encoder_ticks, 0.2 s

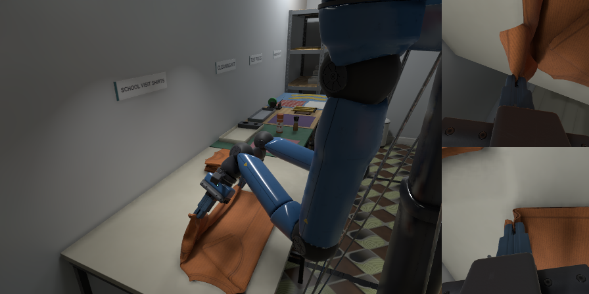R joints -1 -10 117 0 -83 90, 455 -211 50, 40 0 -92, -92 0 -40, 3. L joints -36 1 112 -43 -105 -78, 459 124 121, 42 51 -75, -91 26 -33, 4. Torso joints 717. Base. Camera 79 704 619, 42 -83 -37, -90 -44 -3
2040,1930,3383,2048,1100,3076,3,1641,2060,3322,1560,858,1160,4,717,0,0,2048

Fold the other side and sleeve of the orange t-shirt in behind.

2040,1908,3394,2047,1136,3076,5,1626,2046,3327,1547,856,1202,0,717,0,0,2048
